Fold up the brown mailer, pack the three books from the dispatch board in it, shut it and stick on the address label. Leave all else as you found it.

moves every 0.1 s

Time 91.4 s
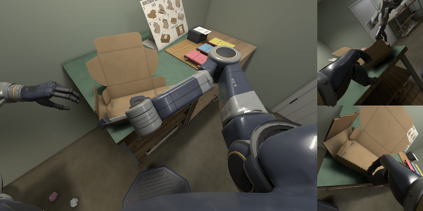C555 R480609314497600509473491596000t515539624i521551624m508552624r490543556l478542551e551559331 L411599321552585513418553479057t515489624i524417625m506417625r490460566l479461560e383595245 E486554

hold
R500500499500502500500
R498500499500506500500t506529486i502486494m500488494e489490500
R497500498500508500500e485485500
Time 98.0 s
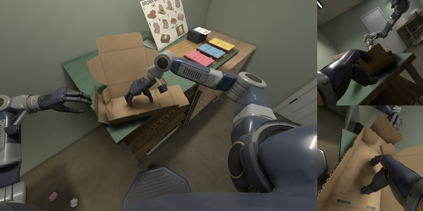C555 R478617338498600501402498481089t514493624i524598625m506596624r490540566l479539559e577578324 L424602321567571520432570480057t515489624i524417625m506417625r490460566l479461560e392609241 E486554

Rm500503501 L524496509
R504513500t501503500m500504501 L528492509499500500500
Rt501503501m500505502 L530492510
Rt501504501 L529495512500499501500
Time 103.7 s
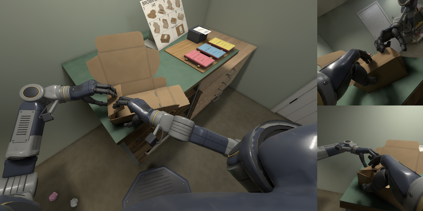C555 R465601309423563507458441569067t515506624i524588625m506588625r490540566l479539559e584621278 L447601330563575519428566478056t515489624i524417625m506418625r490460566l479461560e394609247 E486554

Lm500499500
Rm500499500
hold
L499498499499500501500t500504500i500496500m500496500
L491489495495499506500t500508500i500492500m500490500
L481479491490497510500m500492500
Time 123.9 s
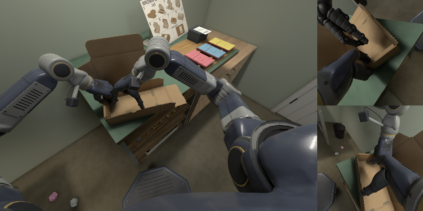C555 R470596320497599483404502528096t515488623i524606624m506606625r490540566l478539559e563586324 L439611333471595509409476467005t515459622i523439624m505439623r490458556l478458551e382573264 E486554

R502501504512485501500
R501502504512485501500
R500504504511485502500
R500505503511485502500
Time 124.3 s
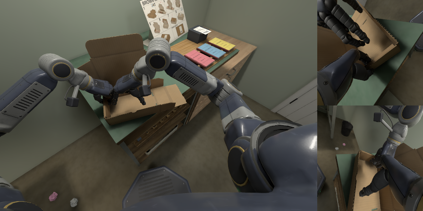C555 R471597323497600503400497502096t515488623i524606624m506606625r490540566l478539559e564587324 L439611333471595509409476467005t515459622i523439624m505439623r490458556l478458551e382573264 E486554

R500506503511485502500
R499506504511485502500
R499507504511485502500
R500508504511485502500e505503497
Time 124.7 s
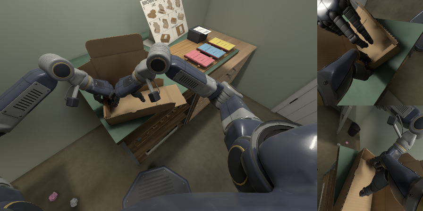C555 R470600325492598518403496478096t515488623i524606624m506606625r490540566l478539559e565589323 L439611333471595509409476467005t515459622i523439624m505439623r490458556l478458551e382573264 E486554

R499523502507490501500e507512493
R496541499503496501500e505523486
R491537496
R487520494500500500500
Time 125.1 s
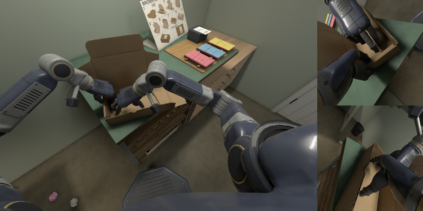C555 R468613325489597522404496472096t515488623i524606624m506606625r490540566l478539559e567596319 L439612333471595509409476467005t515459622i523439624m505439623r490458556l478458551e382573264 E486554

R484509493
R484506493
R489507495
R496509498
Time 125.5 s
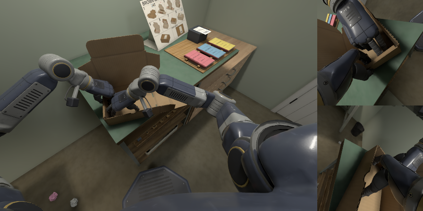C555 R461617323489597522404496472096t515486622i524606624m506602626r490540566l478539559e562597319 L438612333471595510409476467005t515459622i523439624m505439623r490458556l478458551e382573264 E486554

R499508499
Rm501506499
Rt501502501m501507499
Rt502503501m501508499
Rm501509498
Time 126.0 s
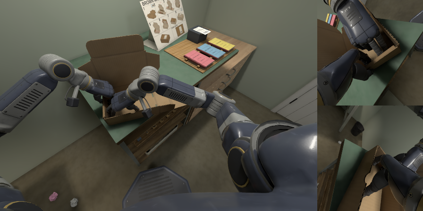C555 R461617323490597523404496472096t514486622i524606624m506602626r490540566l478539559e561597320 L438612333471595510409476467005t515459622i523439624m505439623r490458556l478458551e382573265 E486554

Rm501510498
Rt503504501m502510498 Lt503475488i499510497m500509497r500499500
Rm502511497
Ri500499500m502512497 Lt503476488i499509497
R499508499t503504501 L501500500t501488495i499504498m500504498
Rt503505501m501512497 L501498499t500501500i500499500m500500499r500501500
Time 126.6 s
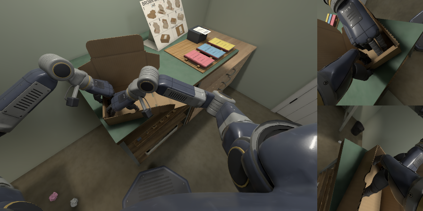C555 R461617323490597523404497473096t514487622i524606624m506603626r490540566l478539559e561597320 L438612333471595509409476467006t514460623i523439624m506439624r490457556l478458551e382573265 E486554

Rm501513497 L502497499t500502500i500498500m500498500
Rm501513497 L501497500t500502500i500497500m500497500
Rt503504501 L500491500502500496500t500502499i500496500m500496500
Rm501513497 L498481499505500489500t500510501i500493501m500493501r500501502l500501502
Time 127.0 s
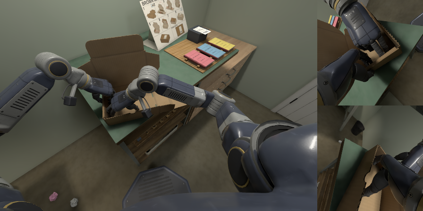C555 R461617323491597523404498473096t515488622i524606624m506605626r490540566l478539559e561597320 L439608333475596511408480467014t514465623i523435624m506435624r490458556l478458551e381573264 E486554

Rt504504501m501513496 L497476497507500485500t501513501m500495501r500501504l500501503e493510480
Ri500498501m501514496 L497476496508500484500t501512501i501497501l501503504
L497478495509500485500t501505501r500501506l501501505
L495480495509500485500
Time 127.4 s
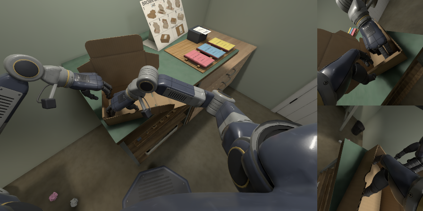C555 R461617323491597523404498473096t514488622i524606624m507606626r490540566l478539559e561597320 L439599332496597522406504466031t515477624i524431625m506431624r490459561l479461555e379579254 E486554

L490484493505500485500i500499500m501499501r500500504l500500503
Ri500497501 L484489492501501484500r500500502
Rt505503501i500496501 L478495490498502483500r500500502l500500502
L474500487495503484500e502514484
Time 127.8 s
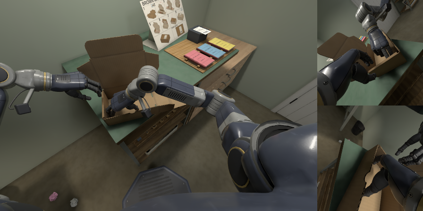C555 R461617323491597523404498472096t514488622i524606624m507606626r490540566l478539559e561596320 L432594328523594525410530468031t515476625i524430625m507430625r490460566l478461559e380589246 E486554

Ri500496501 L469508485493504487500e501509485
Ri500495501 L464518482490504491500
Rt506503501i500494502m500513496 L472517485492503494500
Ri500492503 L487508493496502498500
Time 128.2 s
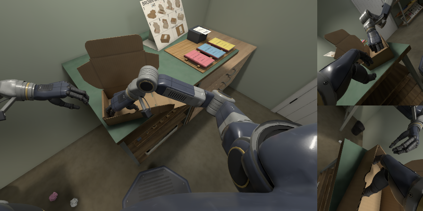C555 R461617323491597523404498472096t514488622i524606624m507606626r490540566l478539559e561597320 L420599321536592514413538468031t515476625i524430625m507430625r490460566l478461559e381593240 E486554

Ri500490503
hold
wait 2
Rt507503501i500490503
Ri500489503
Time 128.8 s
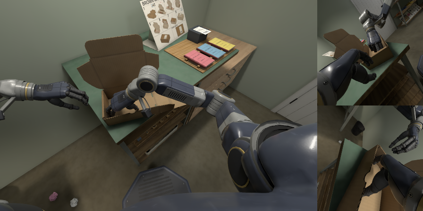C555 R461617323491597523404498472096t514488623i523605624m507606626r490540566l478539559e561597320 L420600321535593513413537469031t515476625i524430625m507430625r490460566l478461559e381592240 E486554

Ri500488503
Rt507503500
hold
Rt508503500m500514495
Rt503504501i500488503
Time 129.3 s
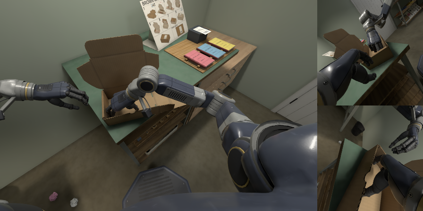C555 R461617323490597523404497472096t514488622i523605625m507606626r490540566l478539559e561597320 L420600321535593513413537469031t515476625i524430625m507430625r490460566l478461559e381592240 E486554

Rt504504501i500487503m499514495
Rt500505501
Rt504504501
R500507499
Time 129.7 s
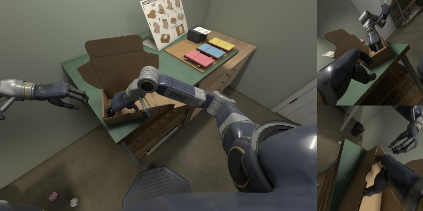C555 R461617323489597522404496472096t513488621i523604625m506606625r490540566l478539559e561597319 L420600321535593513413537469031t515476625i524430625m507430625r490460566l478461559e380592240 E486554

Rt504504501
Rt505503501
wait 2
Rt504503501i501487503m500515495
Rt505503501
hold
Rt504503501
Rt505503501
Rt501504501
hold
Rt505503501i501487503
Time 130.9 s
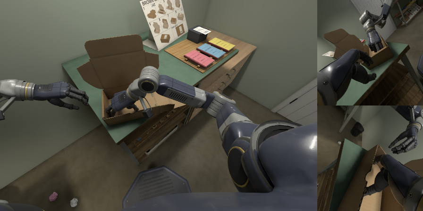C555 R461617323489597522404495472096t513489621i523604625m506606625r490540566l478539559e562598319 L420600321535593513413537469031t515476625i524430625m507430625r490460566l478461559e381592240 E486554

Rt504503501
hold
Rm499513496
Rm499512496
hold
Rm499512497
Rm499511497
hold
hold
Rm499510497
hold
Rm499509497
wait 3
Rm499509497
Rm499508497
Ri502488503
Lt509495500i501492501m500497501
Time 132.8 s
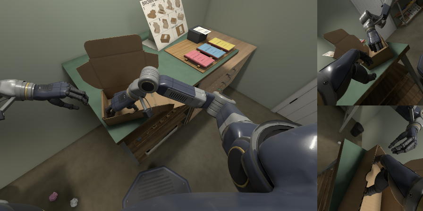C555 R461617323488597522404495472096t513489621i523603625m506607625r490540566l478539559e562598319 L420600321535593513413537469031t515476625i524430625m507430625r490460566l478461559e381592240 E486554

Lt535479494i502468498m500484504r500502510l500500502
Lt549460480i503444486m499454500r497481544l498496525
Lt540445464i502442474m498435487r493432551l489466544
Lt507440456i500464479m498443479r493400520l485428530
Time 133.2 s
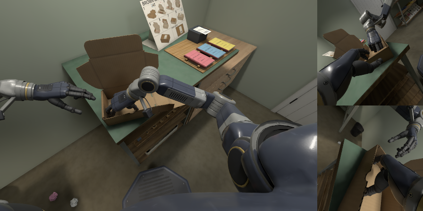C555 R461617323488597522404495472096t513489621i523603625m506607625r490540566l478539559e562598319 L420600321535593513413537469042t559449614i527385619m506397629r489455598l476461576e381592240 E486554

Lt489456465i499485488l483422498
Rm499508498 Lt491480483i500493492m499488490
Lt494494496m499492492r500490492
Lt496499501m500493493r499493493l499496496
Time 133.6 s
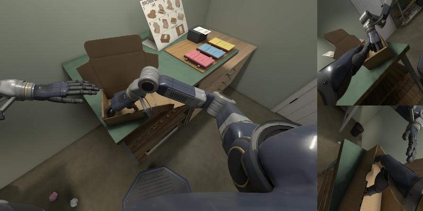C555 R461617323488597522404495472096t513489621i523603625m506607625r490540566l478539559e562598319 L420600321535593513413537469028t560398574i526358598m504351607r483361603l461378586e381592240 E486554

hold
Lt498499500i500499500m500499498
Lm500500499
L500502500m500500499
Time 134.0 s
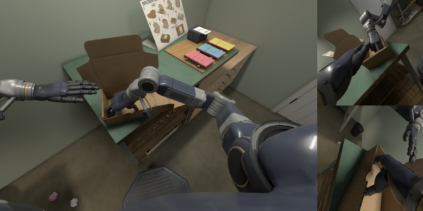C555 R461617323488597522404495472096t513489621i524603625m506607625r490540566l478539559e562598319 L420600321535593513413537469030t556396575i527356596m504347602r482356598l460377585e381592240 E486554

L499514501498503506500
L499526501496505511500t501500500i500500499
L500530501497504509500e500499504
L501529500i500500499e503506498
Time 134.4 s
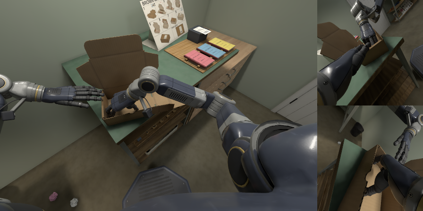C555 R461617323488597522404495472096t513489621i524603625m506607625r490540566l478539559e562598319 L419609321525596507408526472030t557397574i527357597m504347601r482356598l460377585e381592242 E486554

Rm499507498 L501525500t499500500e505511496
L502520500i500501501e505510497
R500504497500502499500 L501515499t499500500i500501502m500501502r500502502
R501501495500503499500 L500511499m500501502r501505506
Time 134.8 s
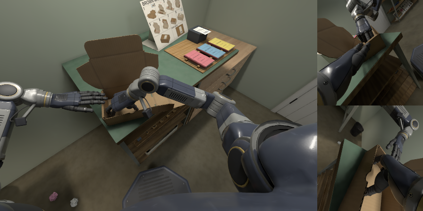C555 R461617323489597523404495473096t513489621i524603625m506606625r490540566l478539559e561598319 L420616322528596509408529472034t556396574i527351589m504343597r482350591l460377585e382596241 E486554

R503499495500503499500 Li500505507r501506508
R505498497500503499500 Lm500504506r501507510
R509499499t504501501 L500506499i500507510r501508511
R512500502t501499501i500496500m500504499 Li501508510m500508510
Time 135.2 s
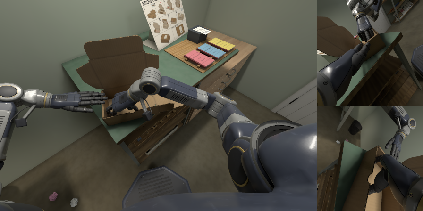C555 R462616322490597523403495477096t517491622i525596627m505611624r490540566l478539559e563598318 L420616322529595509409530473035t556396574i527351589m504341595r482350590l460377585e383596240 E486554

R511505503t497497501i499498500m501497501 L501510499i500510512m500509510r501510512
R507509502t495497500i499499500m501494502 L501513499i500512514m500509510r501510512
Rt499497499i499496501 L499516499i500510511r501510512
R502509503t501497499i500496501m500496501 L499517500i501510512m500507508r502511512
